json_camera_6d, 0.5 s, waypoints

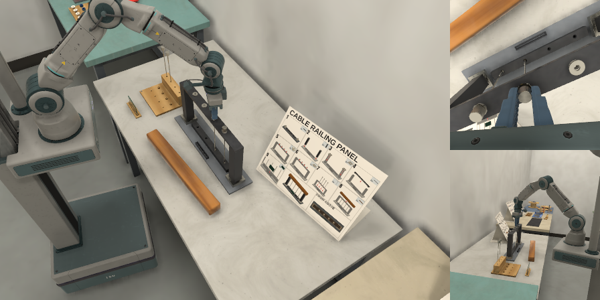R -40 -134 1372, 0 64 77, -17 -76 63, 16. Base. Camera 1220, 0 -63 -77
{"arm": {"position": [-0.040, -0.134, 1.372], "rotation": [-0.985, 0.133, -0.112, -0.174, -0.761, 0.626], "gripper": 0.016}, "base": [0.000, 0.000, 0.000]}

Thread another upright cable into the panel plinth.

{"arm": {"position": [-0.040, -0.135, 1.372], "rotation": [-0.646, -0.591, 0.482, 0.763, -0.499, 0.411], "gripper": 0.007}, "base": [0.000, 0.000, 0.000]}
